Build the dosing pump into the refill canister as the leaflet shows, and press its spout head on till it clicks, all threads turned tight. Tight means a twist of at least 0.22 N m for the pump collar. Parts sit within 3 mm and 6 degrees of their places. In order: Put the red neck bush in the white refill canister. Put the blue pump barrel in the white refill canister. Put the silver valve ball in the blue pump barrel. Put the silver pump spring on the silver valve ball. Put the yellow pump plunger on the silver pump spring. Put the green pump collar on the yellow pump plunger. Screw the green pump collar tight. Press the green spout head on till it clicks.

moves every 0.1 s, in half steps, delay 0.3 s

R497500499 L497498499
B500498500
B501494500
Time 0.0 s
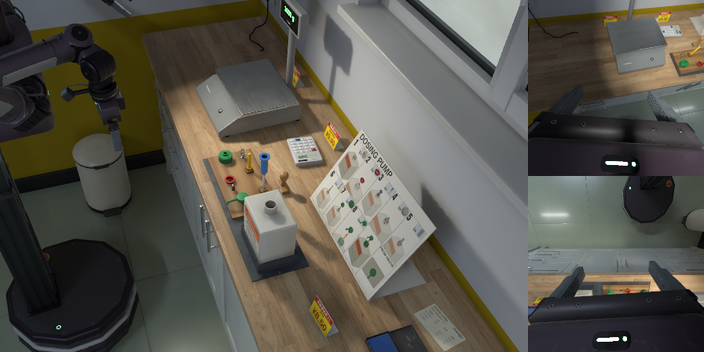C544 R405738540500600500458500591110e341671497 L388736713568573507508501400110e269704717

B502487500
L501498493 B503480500
R504502489 B503474500
B504469500
B505463500
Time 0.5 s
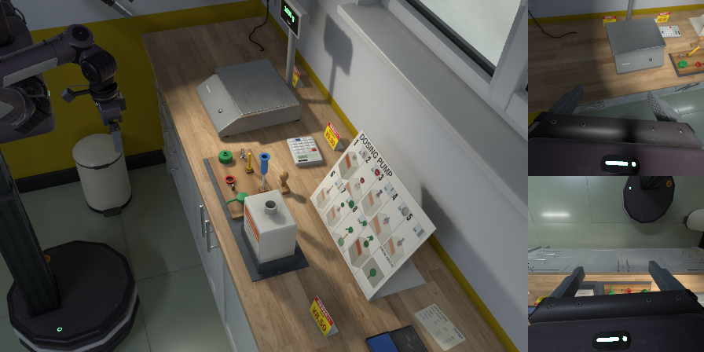C544 R406738538500600499458500591110e343671495 L389736711568573506508501400110e271704715

B505458500
B506453499
B507449499
B507445500
B507442500
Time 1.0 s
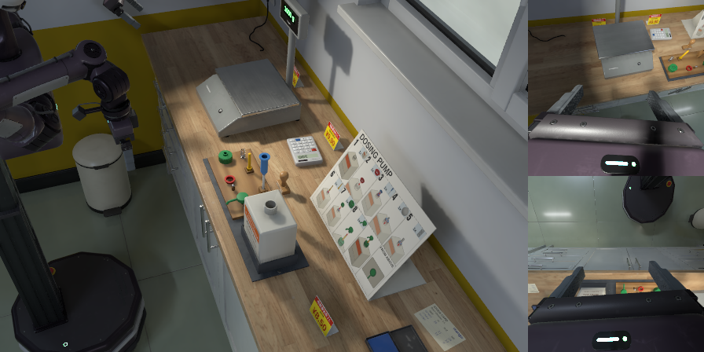C544 R417738520500600500458500591110e353671479 L400736693568573507508501400110e281704698

B508439500
B508438500
B508436500
B508436499
B508436499
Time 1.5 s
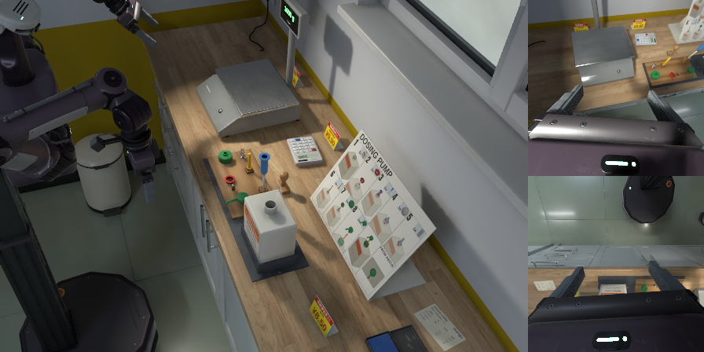C544 R434738492500600500459500591110e369671452 L418735665568573507508501400110e297704672

B508436500
B508437500
B508440500
B508442500
B508445500
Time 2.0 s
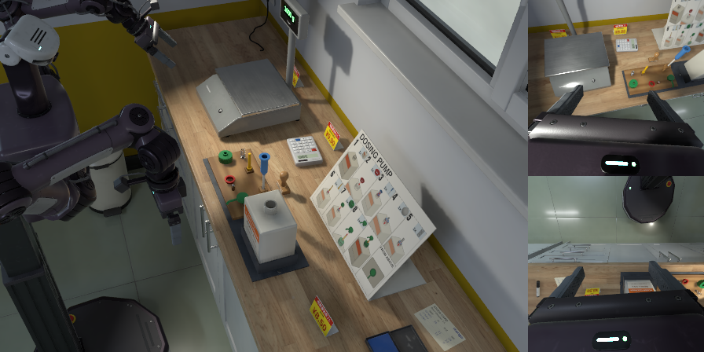C544 R453738460500600500459500591110e388671421 L437735634568573507508501400110e317704641

B507449500
B506453500
B505457499
B505462499
B504468500
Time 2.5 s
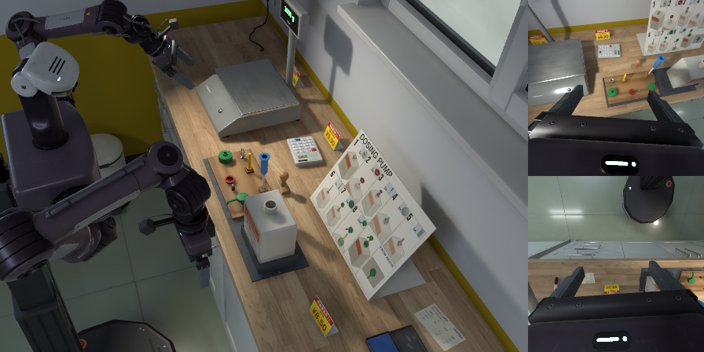C544 R472738431500600500459500591110e408671389 L455735605568573507508502400110e336704609

B503474500
B502480500
B502486500
B501493500
hold
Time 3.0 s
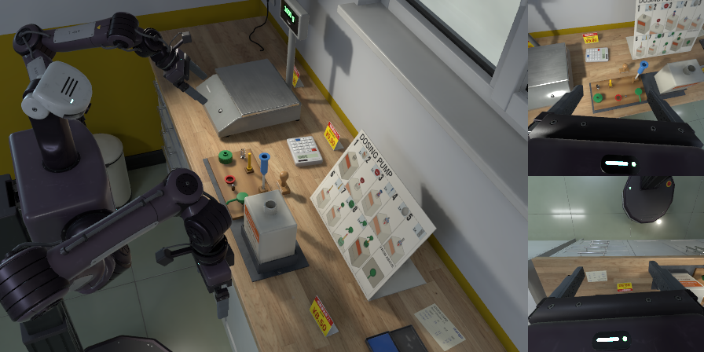C544 R480738416500600500459500591110e416671374 L464735590568573507508502400110e345704595

hold
hold
hold
hold
hold
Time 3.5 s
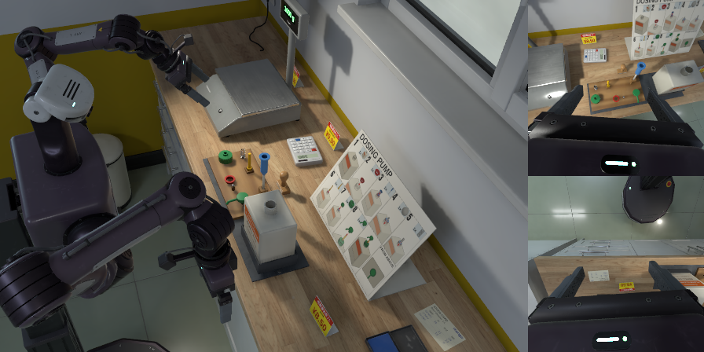C544 R481738416500600500459500591110e417671373 L464736589568573506508501400110e346704593

hold
hold
hold
L497512504496494500460
L496526511488486499460
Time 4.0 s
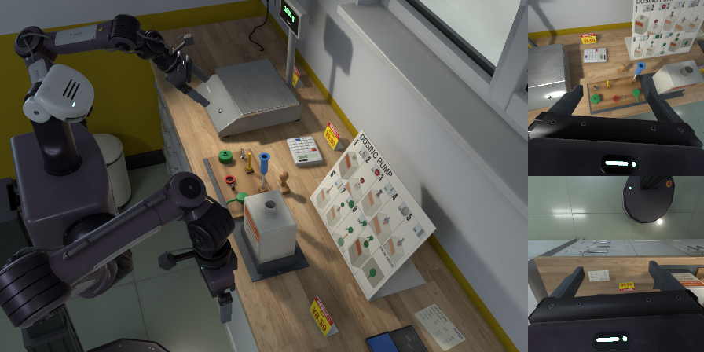C544 R481738415500600500459500591110e417671373 L465735589568573506508501400110e346704593

L497538517482480500460
L497548521479474502500
L496554524476472501500e511552513
L497554521476472501460e504544509
L498556519476472501463e502524504
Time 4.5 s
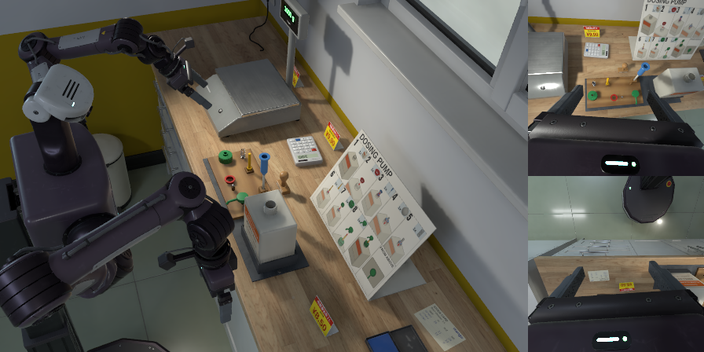C544 R481738415500600500459500591110e417671373 L465742592567574507520491402110e347710595

L498560514477472502500e500510500
L503564505478472504500
L506576495476472505500
L514582484477472507500e539566517
L520590472478474510500
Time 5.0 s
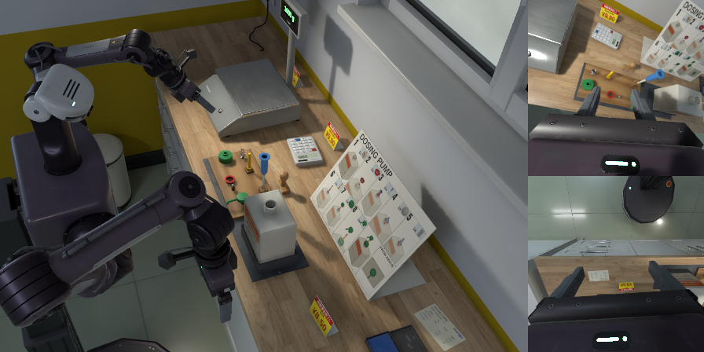C544 R481738416500600500459500591110e417671373 L465759598564577507545470416052e348718597

L523592460484476512500
L524594453491478513500
L523588447501480515500e578564500
L521580447511484514500e583542497
L515558466526488512500e577524498
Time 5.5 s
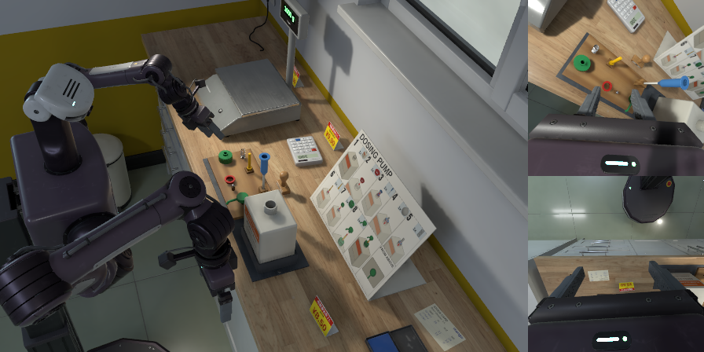C544 R481738416500600500459500591110e417671373 L470784591555584506568460438052e360737600

L507536488533492508500e566506499
L503514510538494504500e550494502
L496502524538496501500e540486500
L494494529536498500500e534478501
L494492529533498499500e537460502
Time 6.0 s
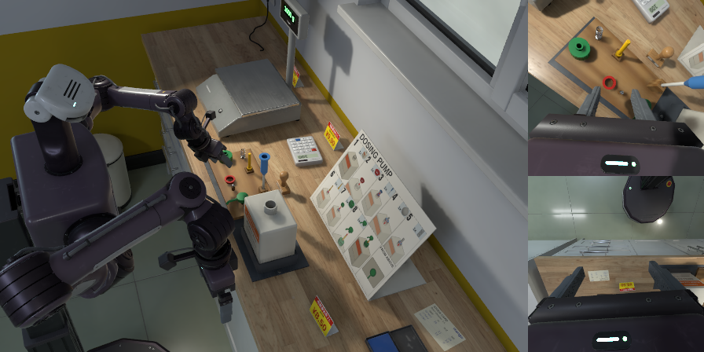C544 R481738415500600500459500591110e417671373 L475801583543584532579482441052e383747599

L495492522529498499500e535456508
L495492518520498499500e527460505
L495496509509498500500e518476500
L496498502503500501500
hold
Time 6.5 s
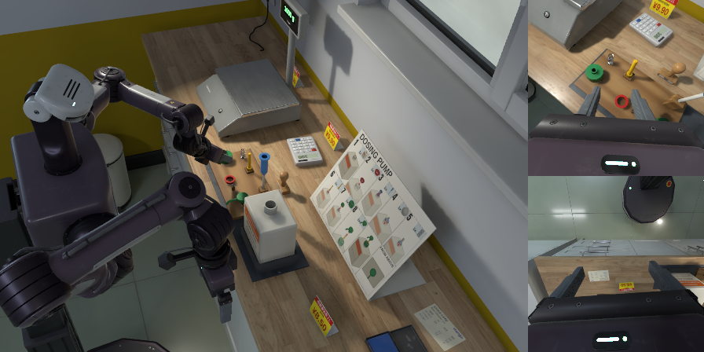C544 R481738415500600500459500591110e417671373 L475799590543572555580498440052e390739600

L497500499
L499502498
L504516494500502500500e504500500
L510532488500504500500e509504496
L514544484502504499500
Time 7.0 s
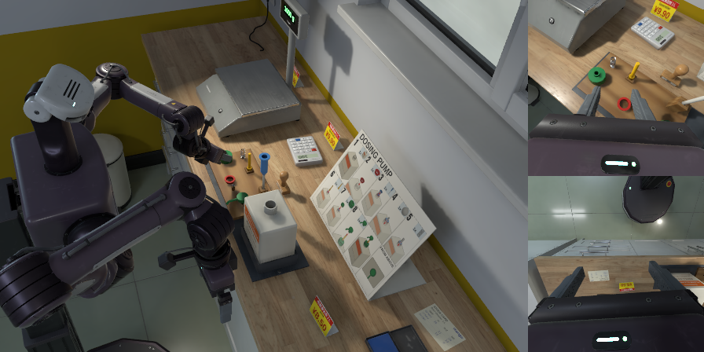C544 R481738415500600500459500591110e417671373 L474799591543571557580500440052e392736601

L515552481502506499500
L514546482499506498500
L507532488499504498500
L504516494
hold
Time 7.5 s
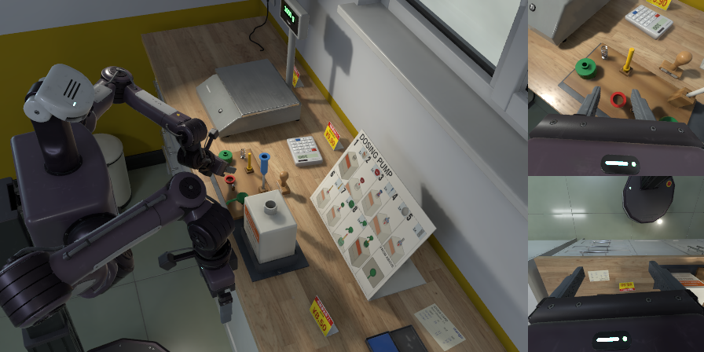C544 R481738415500600500459500591110e417671373 L478810587545570555577501437052e394739600

hold
hold
L497498499
hold
L495496498
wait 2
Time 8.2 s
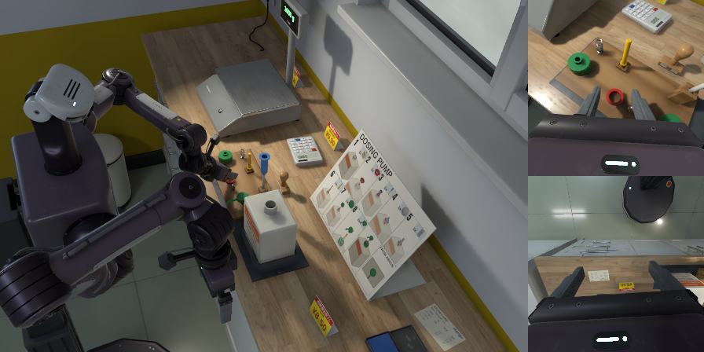C544 R481738415500600500459500591110e417671373 L480814586546570555577500436052e394740599

hold
L506518508
L512536516
L509540514
L503536505500500500460
L500522500500500500460
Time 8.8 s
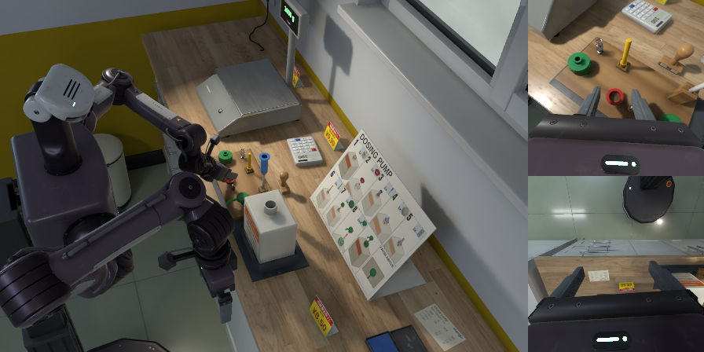C544 R481738415500600500459500591110e417671373 L480815587546570555577500436052e394740599

L499508498500502500460
hold
hold
L496500500500500500460
L497500499500500500490
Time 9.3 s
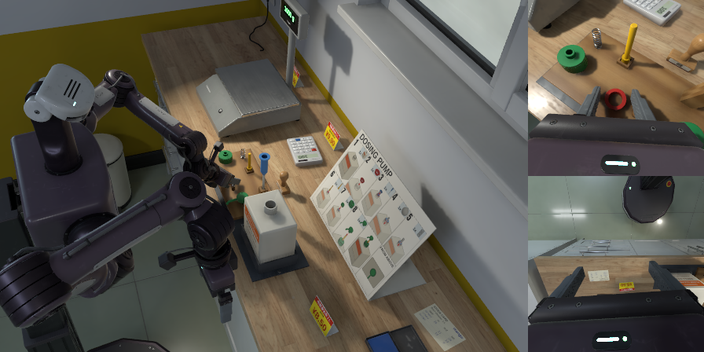C544 R481738415500600500459500591110e417671373 L482823589546570555576500436052e395741599

L497500499500500500490
L499500498499500498490
hold
hold
L497476499
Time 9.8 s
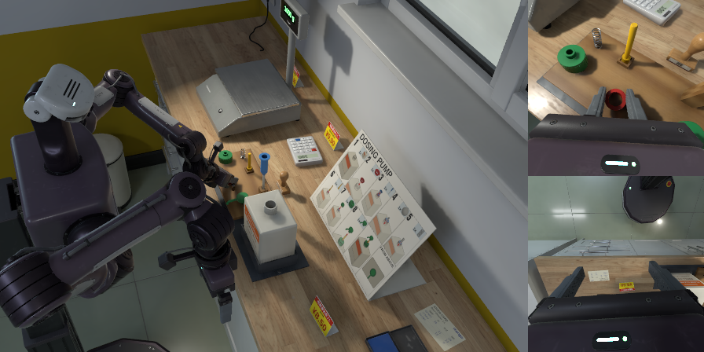C544 R481738415500600500459500591110e417671373 L481823589546570555576500435033e394741599

L500452496500502500500
L509434478499510503500
L517426456498518505500e521482501
L521422443500524504500e528478498
L522422436500526504500e530478499
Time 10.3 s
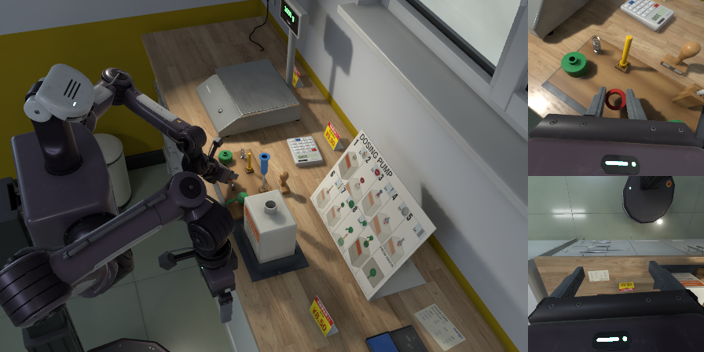C544 R481738416500600500459500591110e417671373 L482816587547570553575500434033e393740599

L523422433498528505500e533474495
L526422434498528505500e538460495
L525422432498528505500e539440492
Re504498500 L523424433496528506500e533422491
L523428429496530506500e531416485
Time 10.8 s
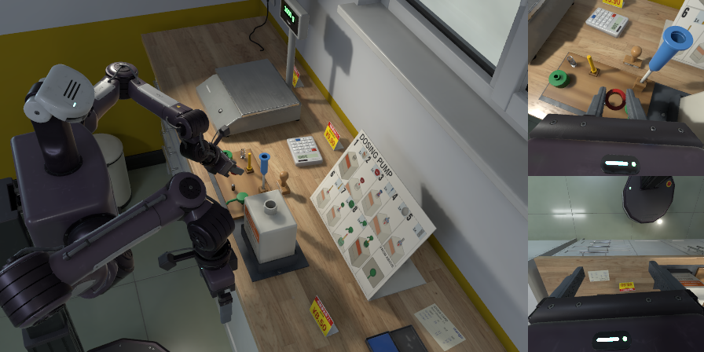C544 R481738415500600500459500591110e417671373 L489793569556574538554502416033e402732598

L524432426498530505500e528420480
L527440418497530504500e533430473
L529458413496530506500e541456469
L531474407498530505500
L532486402497530504500
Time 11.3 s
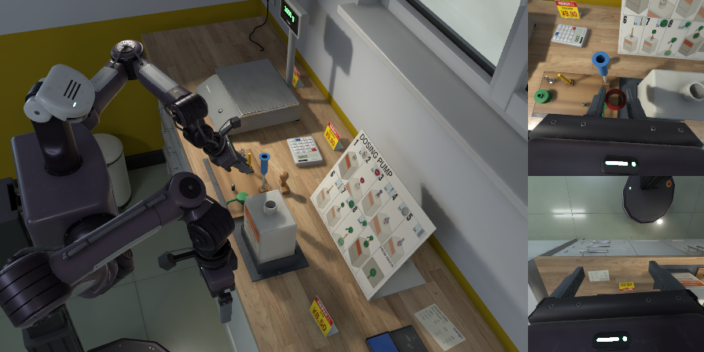C544 R481738415500600500459500591110e417671373 L496775551560577521531502405033e409714595

L531496405497530504500
L528502415497528504500
L516512441497522504500
L507520468496514502500
L500514491498508501500
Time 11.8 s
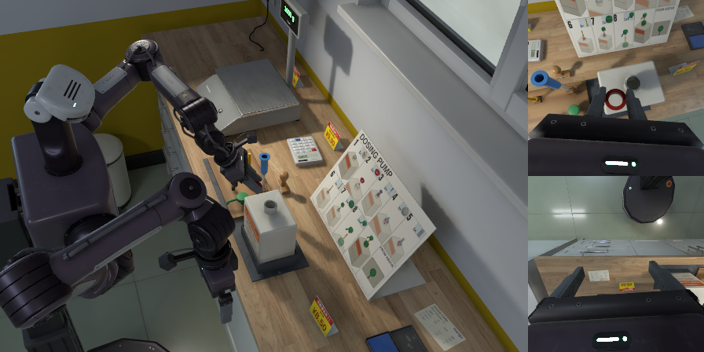C544 R481738415500600500459500591110e417671373 L505770525559580502502501400033e422707585

hold
hold
hold
L513504498
L528508498
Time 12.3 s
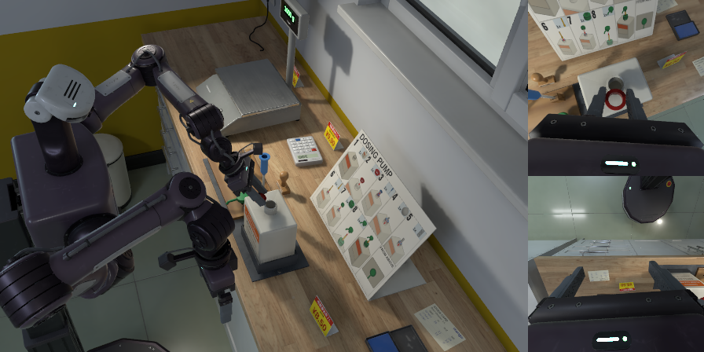C544 R481738415500600500459500591110e417671373 L507774518558581496493500400033e426710583

L531508500
L528506502
L514506502
L503506501
L500504500500500496500
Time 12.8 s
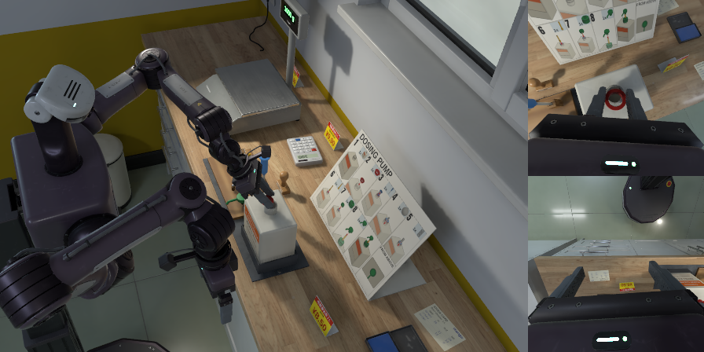C544 R481738415500600500459500591110e417671373 L514776518558582496493500400033e430711580

L502502499499500494500e500500500
L500500500498500487500
L498498501498500481500
L495502503498500479500
L495502503499500480500
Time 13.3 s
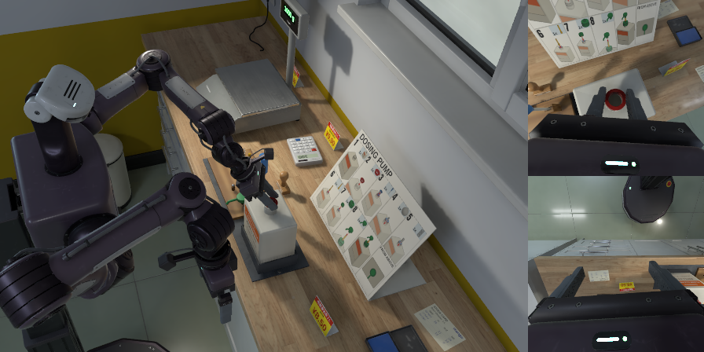C544 R481738415500600500459500591110e417671373 L516777518561579496493500400033e430711580

hold
hold
hold
hold
L496500500500500500515
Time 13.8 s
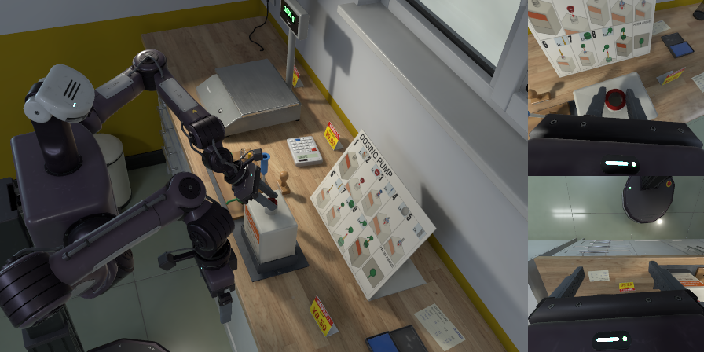C544 R481738415500600500459500591110e417671373 L515777518572570495493500400033e426714584

hold
hold
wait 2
L498498501
hold
hold
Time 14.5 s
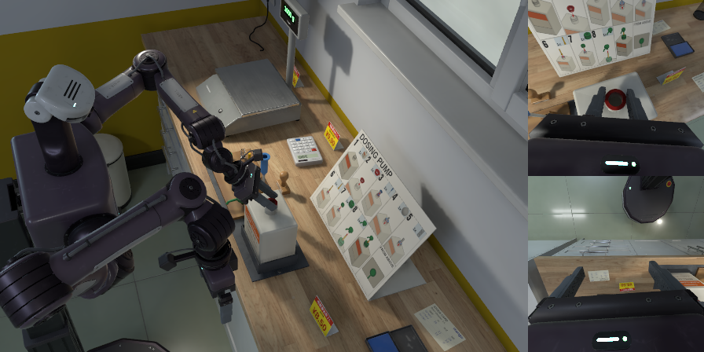C544 R481738415500600500459500591110e417671373 L515777518571570495493500400042e426714584

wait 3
L496498502
hold
hold
L496478506500500500503
L494460516499496498500
L490466547501490497500
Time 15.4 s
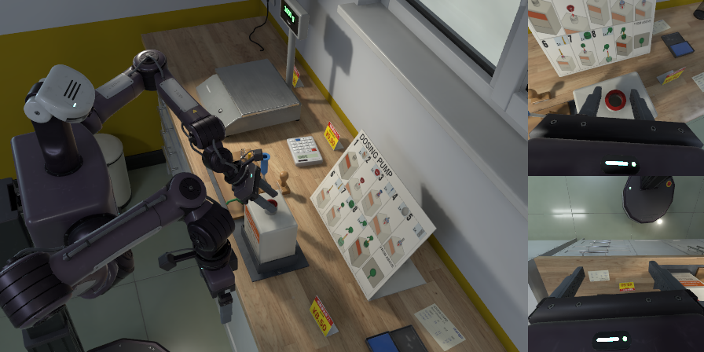C544 R481738415500600500459500591110e417671373 L515777518571570495493500400048e426714584

L486480580500484496500
L485490596499480494500
L483496602500478496500e447500533
L481498603502478495500
L482494600502478495500
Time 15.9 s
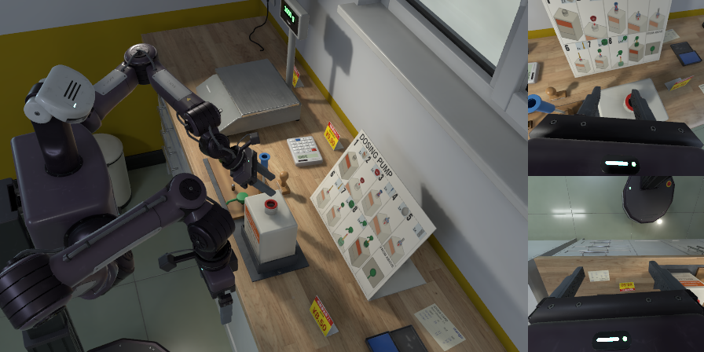C544 R481738415500600500459500591110e417671373 L513770531573568502502500400051e420712589

L479494595502478495500
L478494588502480495500
L482494569500484496500
L488494548501490497500
L493496523
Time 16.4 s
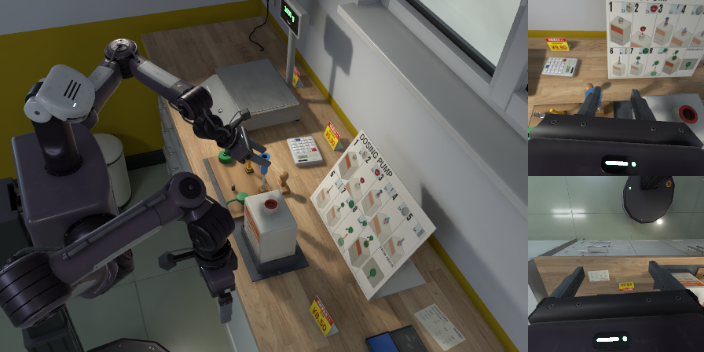C544 R481738415500600500459500591110e417671373 L509770558575564518523500403051e404714597

L498498505500498500500
hold
hold
hold
L496500500
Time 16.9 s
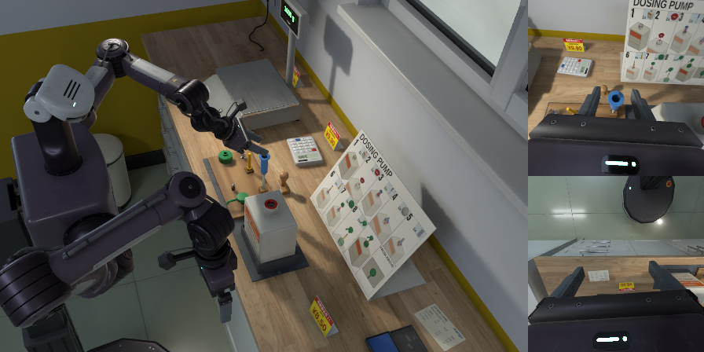C544 R481738415500600500459500591110e417671373 L507769567574563523529500404051e397715600

L501510502
L512526503e512502497
L514538502
L509538500
L502530499499500498460
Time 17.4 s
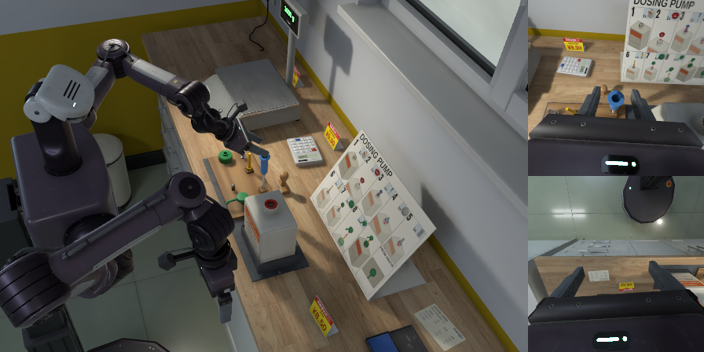C544 R481738415500600500459500591110e417671373 L508772568574563523529500404051e399716599

L498514501499500498460
L496502500500500500460
hold
L497498499500500500460
L498498501500500500490
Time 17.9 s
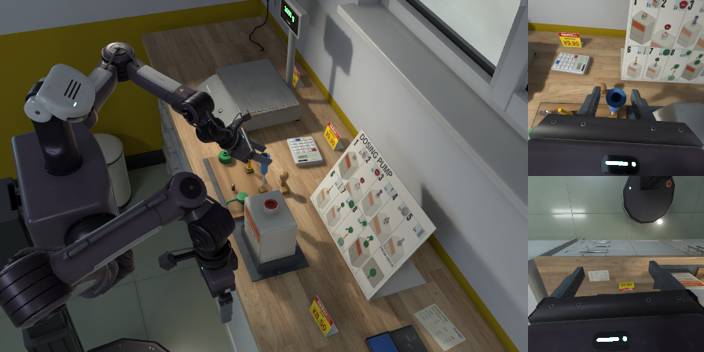C544 R481738415500600500459500591110e417671373 L510779568574563523529500404044e400718599

L498498501500500500490
L498498501502500499490
L497498499
hold
hold
hold
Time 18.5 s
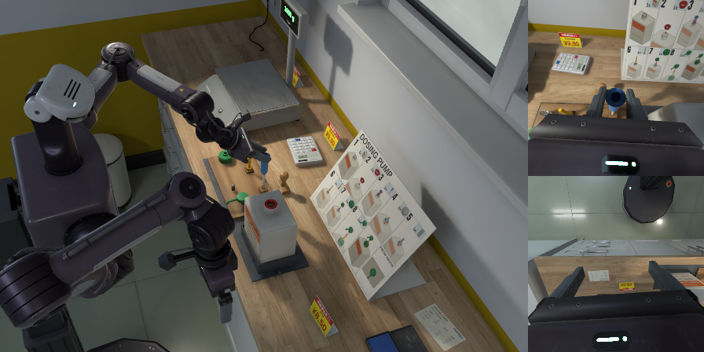C544 R481738415500600500459500591110e417671373 L510778568574563523529500404034e400718599

L497478499
L497452499
L496428502500500500500
L496412497
L497404484499506498500
L497404470501510497500e503462492
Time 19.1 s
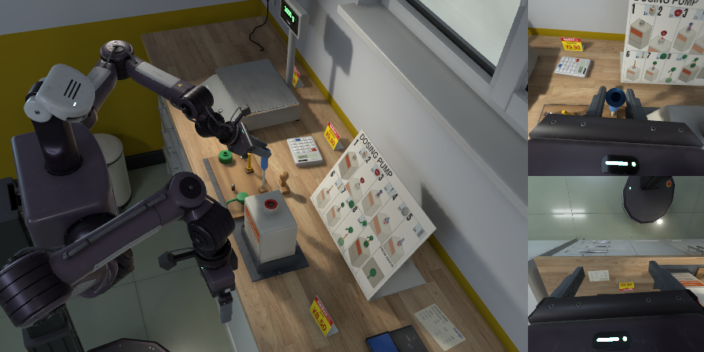C544 R481738415500600500459500591110e417671373 L510772568575563523529500404034e399717599

L497406462502512495500e502460490
L496408455501514493500
L495410449501514493500
L494414443501514493500
L493426430501516493500
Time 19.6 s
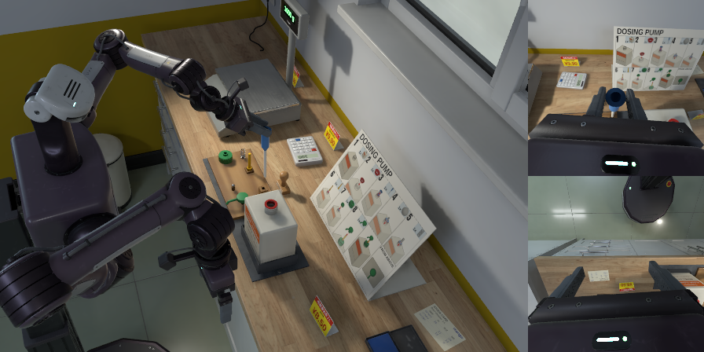C544 R481738415500600500459500591110e417671373 L509745561578560517521500402034e399707598

L491442418501518493500
L491464409501516493500e527470478
L490480402501514493500
L490492402501514493500
L489502410500514496500
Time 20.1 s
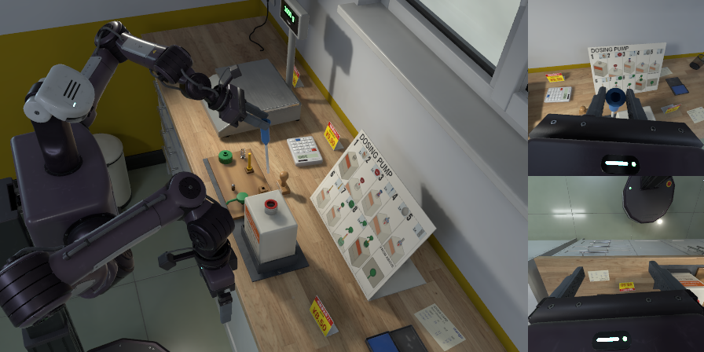C544 R481738415500600500459500591110e417671373 L508726542584554505506500400034e402699594

L493512439500512496500
L493520468500508496500
L495514489499504498500
hold
hold
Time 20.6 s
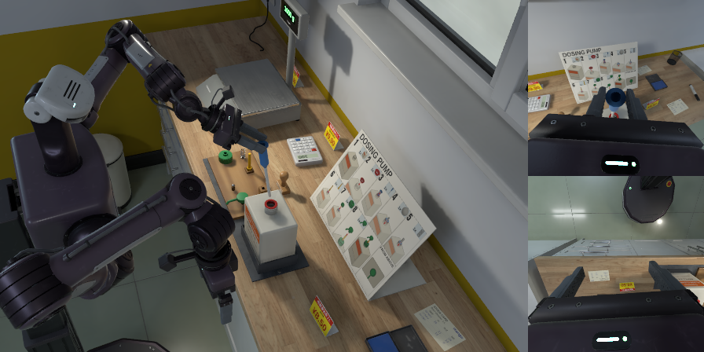C544 R481738415500600500459500591110e417671373 L506727518587550495494501400034e411695588

hold
L500522500
L504550500
L512574501e514532506
L514590502e515542508
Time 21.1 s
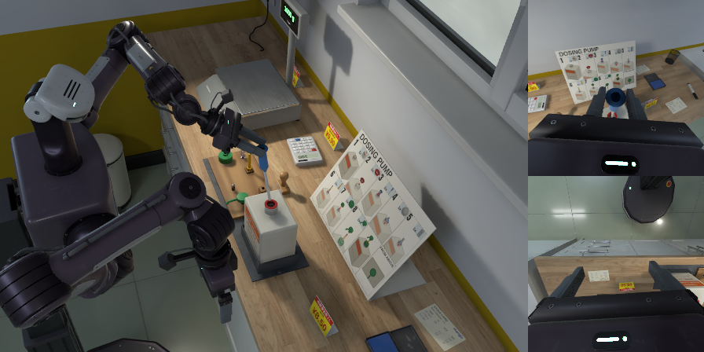C544 R481738415500600500459500591110e417671373 L506728518587550494493500400034e412695588

L513596500e517550507
L513592498e516548506
L508570498
L504550500
L500532500
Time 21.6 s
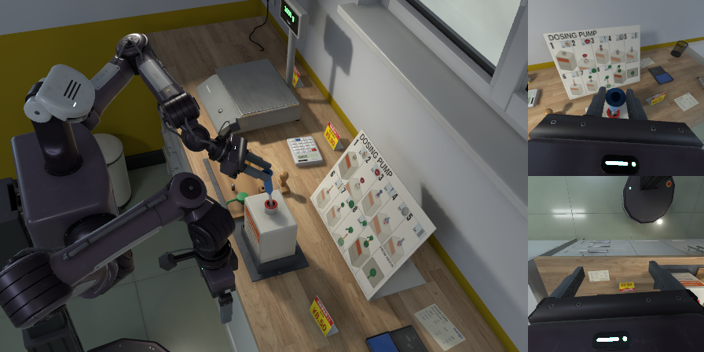C544 R481738415500600500459500591110e417671373 L511752518586550495494500400034e416705589

L496516502
L492508502
L492504502
L496502500499500503500
L498504501500500509500
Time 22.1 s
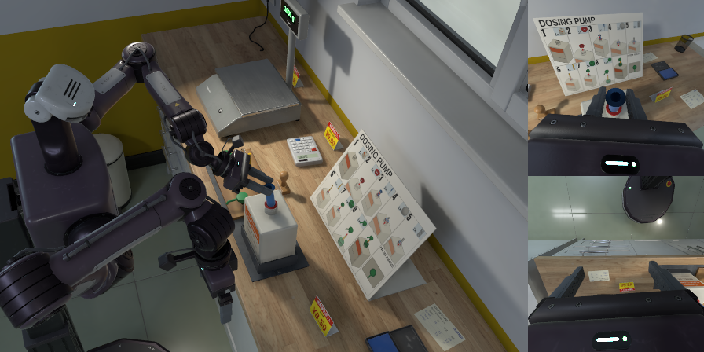C544 R481738415500600500459500591110e417671373 L512763518587550494493500400034e418712590

L504506500503500514500
L509506500502500519500
L506502499500500513500
L500498500500500504500
hold
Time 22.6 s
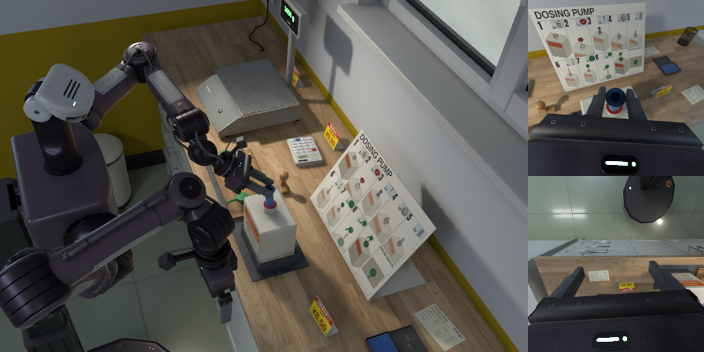C544 R481738415500600500459500591110e417671373 L513764518582557495493501400034e419711589

hold
hold
hold
L498514501
L498528501501500502500
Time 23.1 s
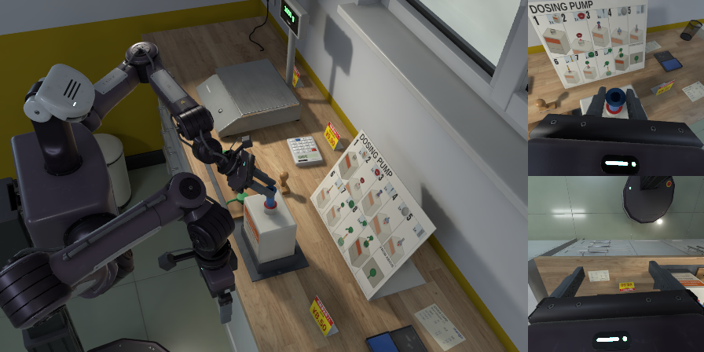C544 R481738415500600500459500591110e417671373 L513764518580560495493500400034e421710587

L498538501499500503500
L500540500499500503500
L499534503
L498526501501500502512
L498512501e503498496
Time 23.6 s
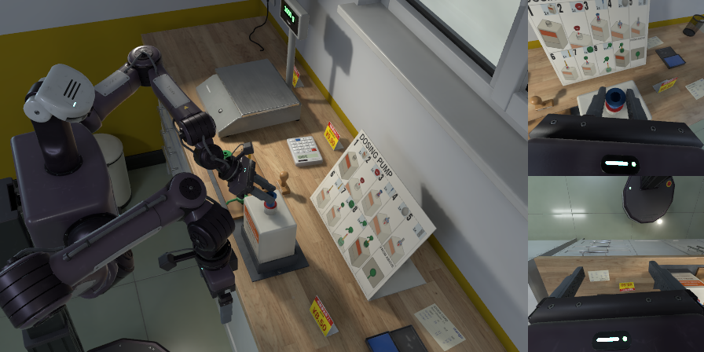C544 R481738415500600500459500591110e417671373 L514771518579561495493500400034e422713587

L496502502
hold
hold
hold
L496478506
